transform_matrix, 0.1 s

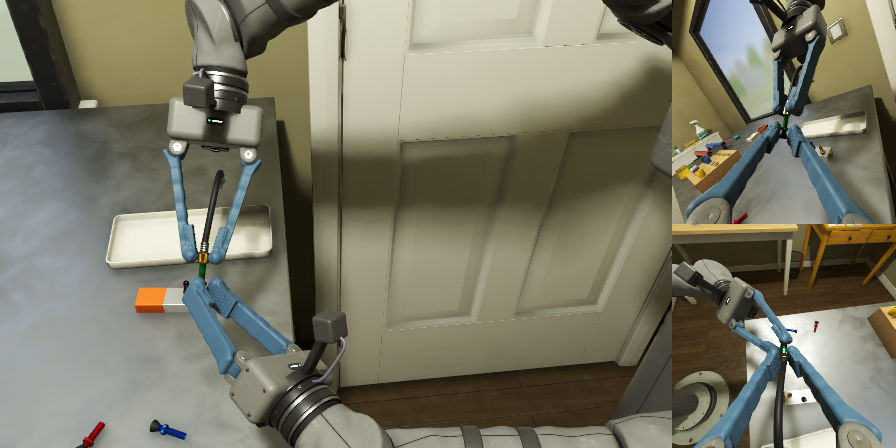R 646 -305 157, 44 54 -72, 86 -49 17, 10. L 662 -271 127, 14 -99 8, -78 -16 -60, 12. Camera 791 199 671, -39 -62 -68, -85 53 0
right matrix: 0.260 0.858 0.443 0.646 0.691 -0.486 0.536 -0.305 0.675 0.166 -0.719 0.157; gripper: 0.010
left matrix: -0.603 -0.785 0.141 0.662 -0.024 -0.159 -0.987 -0.271 0.797 -0.599 0.077 0.127; gripper: 0.012

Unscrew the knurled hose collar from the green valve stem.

right matrix: 0.266 0.855 0.445 0.645 0.688 -0.492 0.534 -0.306 0.675 0.164 -0.719 0.158; gripper: 0.020
left matrix: -0.602 -0.785 0.144 0.663 -0.028 -0.160 -0.987 -0.270 0.798 -0.598 0.075 0.126; gripper: 0.000
